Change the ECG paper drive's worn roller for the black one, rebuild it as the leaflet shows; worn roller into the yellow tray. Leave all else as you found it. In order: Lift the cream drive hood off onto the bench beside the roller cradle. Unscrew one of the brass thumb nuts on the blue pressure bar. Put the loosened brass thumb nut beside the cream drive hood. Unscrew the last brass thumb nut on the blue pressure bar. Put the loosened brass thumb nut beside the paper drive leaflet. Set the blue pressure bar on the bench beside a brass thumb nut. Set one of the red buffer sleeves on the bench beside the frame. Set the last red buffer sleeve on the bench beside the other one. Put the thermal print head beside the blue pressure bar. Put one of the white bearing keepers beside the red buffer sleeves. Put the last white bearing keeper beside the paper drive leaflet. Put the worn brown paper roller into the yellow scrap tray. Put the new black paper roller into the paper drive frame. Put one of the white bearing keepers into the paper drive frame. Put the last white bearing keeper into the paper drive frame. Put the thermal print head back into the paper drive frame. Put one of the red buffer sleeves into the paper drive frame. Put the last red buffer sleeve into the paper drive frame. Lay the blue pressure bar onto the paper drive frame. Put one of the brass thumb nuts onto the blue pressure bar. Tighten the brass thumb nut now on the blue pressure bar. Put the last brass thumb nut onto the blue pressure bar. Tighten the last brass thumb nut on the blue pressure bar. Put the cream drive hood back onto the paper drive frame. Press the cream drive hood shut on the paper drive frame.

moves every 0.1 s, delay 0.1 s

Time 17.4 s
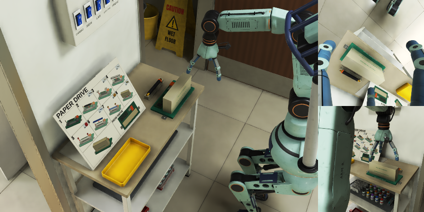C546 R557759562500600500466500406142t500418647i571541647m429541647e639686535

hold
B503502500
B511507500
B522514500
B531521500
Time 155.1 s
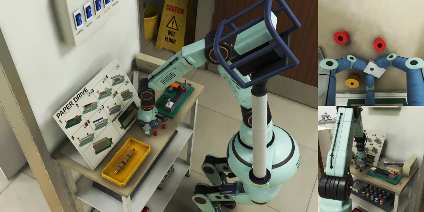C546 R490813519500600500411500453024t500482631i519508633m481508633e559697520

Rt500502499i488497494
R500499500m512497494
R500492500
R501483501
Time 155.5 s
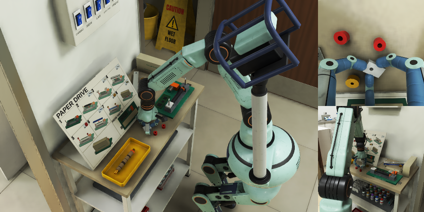C546 R490813519500600500411500453023t500483630i519508633m481507633e559697520

R506471507500498500500
R511462516500496500500
R518459526500493500500
R524463535500491500500
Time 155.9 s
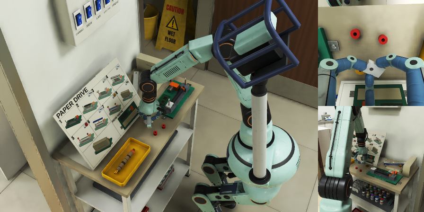C546 R493801523500600500413500451023t500483630i519508633m481507633e567692520

R529469541500490499500
R530475543501489499500
R531480545501489499500
R533483547500489499500m512498494
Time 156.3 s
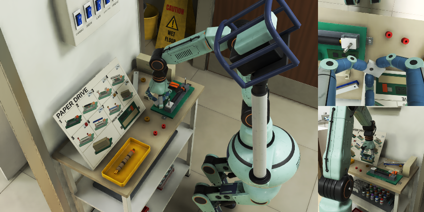C546 R505787540499600500421499438023t500483630i519508633m481507633e581687521

R534487548500488499500
R534491548501488499500t500501500
R534495549501488500500
R534499548501488499500
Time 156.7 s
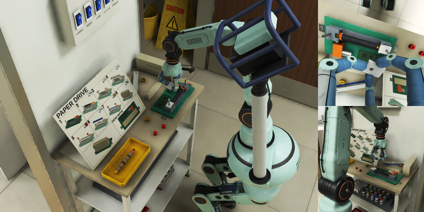C546 R520781560499600499434499425023t500483630i519508633m481508633e589685520

R532506546501489499500
R527512539501490499500
R518516526501493499500
R510516513
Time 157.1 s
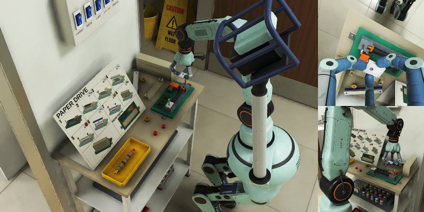C546 R534783579499600499447499415024t500483631i519508633m481508633e588685521

R504511505501499499500i488498494
R501505502
R500502501501500500500
hold
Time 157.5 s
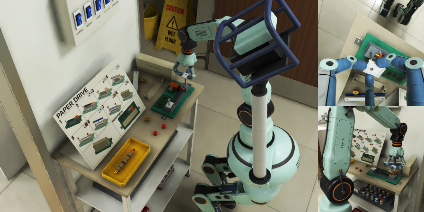C546 R536787583500600500450500413024t500483631i519508633m481508633e586686523

Rm513498494
hold
hold
R500501500
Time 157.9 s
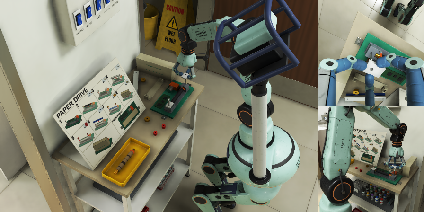C546 R536788583500600500450500414024t500483631i519508633m481508633e586686523

R500502500
R500504500m513498493
R500506500
R500507500
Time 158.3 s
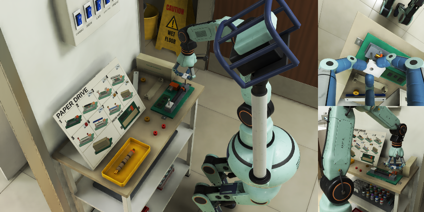C546 R536789583500600500450500414024t500483631i519508633m481508633e586686524

R500509500
R500510500
R500510500
R500507500
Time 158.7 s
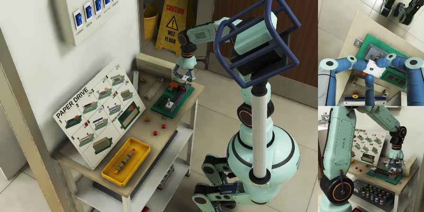C546 R536792583500600500450500414024t500483631i519508633m481508633e585686525

R500502500
Ri487498494
hold
R500501500
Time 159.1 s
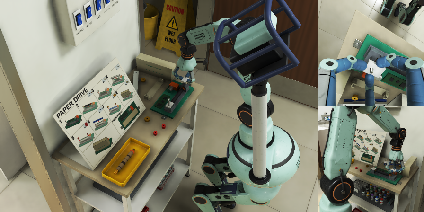C546 R536794583500600500450500414024t500483631i519508633m481508633e584687526

R500508500
R500515500i487498493
R500517500
R501516500
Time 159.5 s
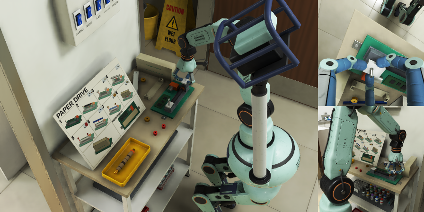C546 R536797583500600500450500414023t500483631i519508633m481508633e583687527

R500512500
R500508500
hold
hold
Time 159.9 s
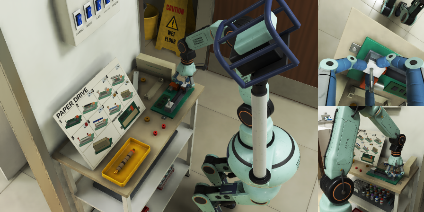C546 R536803583500600500450500414023t500483631i519508633m481508633e581688529

Rt500501500
hold
Ri491498495m510498495
Rt500500499i496499499m504500499
Rt500499500i501501500m499501500
R500499500t500497500i503502500m497502500
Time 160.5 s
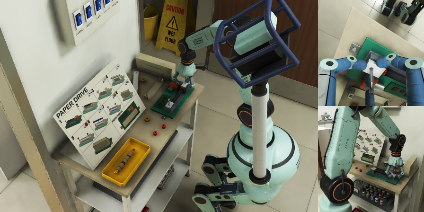C546 R537803583500600500450500414024t500482631i519508633m481508633e581688529

R500498500t500495500i505503500m495503500
R499489500500501500500t500488501i509507499m491507499
R494480501500503500500i506506499m494506499
R478475503500510500500
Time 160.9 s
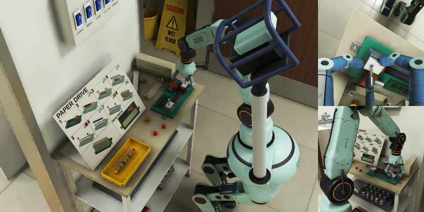C546 R536800583500600500449500414041t500473632i526513633m474512633e582688528

R459475504500518500500
R446481506500524500500i500501500m500501500
R440489506500527500500
R438496506500528500500
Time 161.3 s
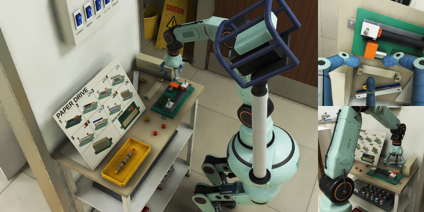C546 R517790585501600501426501433047t500469632i528515632m472515632e577690531

R436500507500529501500t500499500
R436505507500528501500
R438510506500527501500
R442517506500526502500
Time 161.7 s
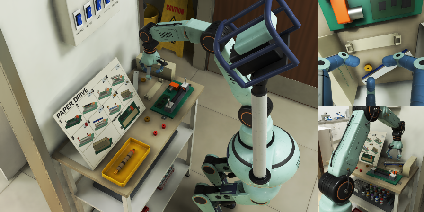C546 R490790588501600500405502470048t500468632i528516632m473516632e560701540

R450523506500523502500
R466524504500516501500
R482521502500508501500
R494512501
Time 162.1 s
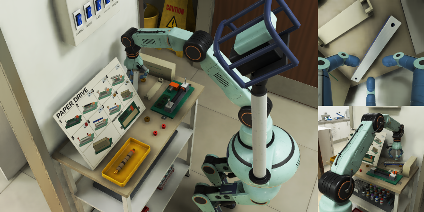C546 R471800590501600500400501499048t500468632i528516632m473516632e544717547

hold
R500501500
hold
R500501500
R500507500
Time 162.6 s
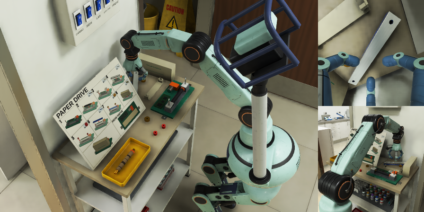C546 R470802591500600500400500500048t500468632i528516632m473516632e543718548

R500514500500501501500
R500517500
R500517500
R500513500
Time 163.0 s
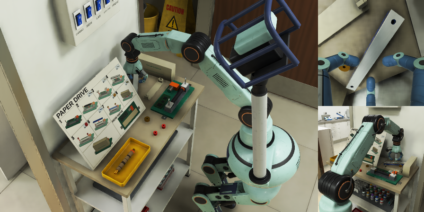C546 R470807591499600500400499501048t500468632i528516632m473516632e542719548

R500508500
R500504500
hold
hold
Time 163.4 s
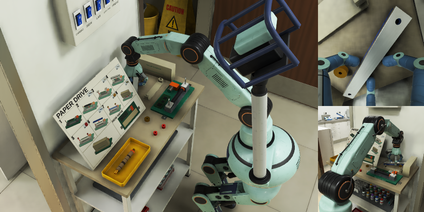C546 R470811591499600500400499501048t500468632i528516632m473516632e542721548

hold
Rt500511500i490494500m510494500
hold
Rt500510500i489494500m511494500
Rt500500499i499499499m506496499
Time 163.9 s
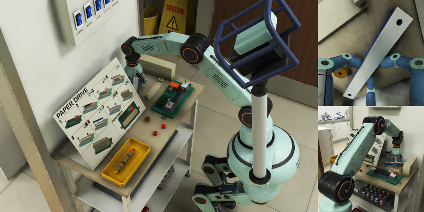C546 R470811591499600500400499501035t500475633i522513633m478513633e542720548

Rt500502497i498497497m502497497
Rt500505496i496495495m503495495
Rt500508496i494494495m504495495
Ri495495497
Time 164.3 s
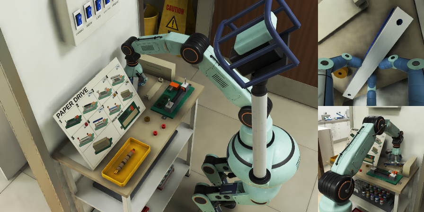C546 R470811591499600500400499501031t500474632i519512632m482512632e542721548

R500494500i497495498m503495498
R501486500t500507497m502495498
R506474498500501499500i496496497m504496497
R515462493500504499500
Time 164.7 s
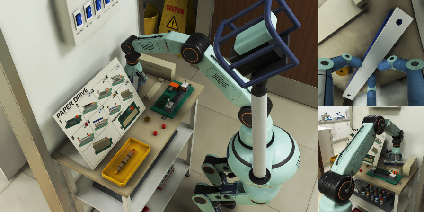C546 R470808590499600500400499501029t500474633i517511631m483511631e542719548

R527458487500508500500
R540460482500511500500
R548467478500513499500
R552474475500514499500
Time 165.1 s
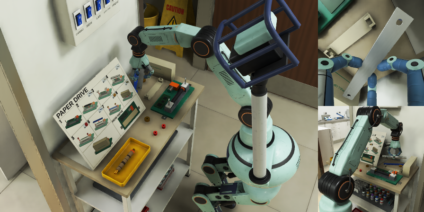C546 R482791585499600501401499511027t500474633i516511630m485512630e554705542

R554480474499515499500
R556485474499516499500
R555493475500515499500
R552502476500515499500
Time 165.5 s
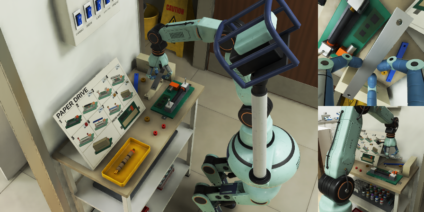C546 R505782574499600501406499533027t500474633i515511630m485512630e574690529

R541508481499512499500
R525513489499507499500
R512513495
R504506498
